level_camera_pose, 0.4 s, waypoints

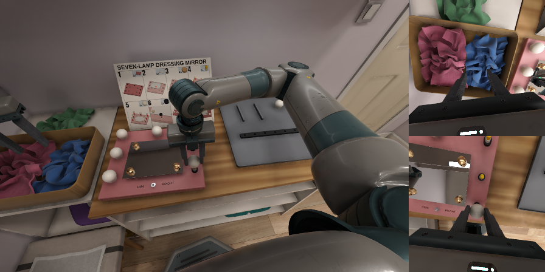R -36 473 295, 0 100 0, 99 0 13, 42. L -569 416 314, 0 100 0, 90 0 43, 60. Base. Head -19 49. Camera 571, 0 76 65, 100 0 0
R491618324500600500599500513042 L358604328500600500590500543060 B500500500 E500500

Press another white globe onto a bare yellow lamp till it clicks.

R491622323500600500599500513032 L358604328501600500590499543060
